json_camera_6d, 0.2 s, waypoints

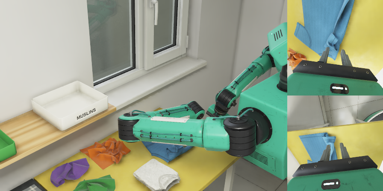R 356 169 1845, -21 74 63, 71 56 -42, 32. L 185 225 1729, -21 74 64, 71 56 -43, 40. Base. Camera 1907, 0 -87 -49
{"right": {"position": [0.356, 0.169, 1.845], "rotation": [0.669, -0.363, 0.648, 0.713, 0.560, -0.422], "gripper": 0.032}, "left": {"position": [0.185, 0.225, 1.729], "rotation": [0.675, -0.361, 0.644, 0.708, 0.564, -0.426], "gripper": 0.040}, "base": [0.000, 0.000, 0.000]}

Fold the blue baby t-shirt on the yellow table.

{"right": {"position": [0.357, 0.175, 1.844], "rotation": [0.669, -0.360, 0.651, 0.689, 0.629, -0.361], "gripper": 0.032}, "left": {"position": [0.186, 0.229, 1.729], "rotation": [0.674, -0.357, 0.646, 0.683, 0.633, -0.364], "gripper": 0.040}, "base": [0.000, 0.000, 0.000]}
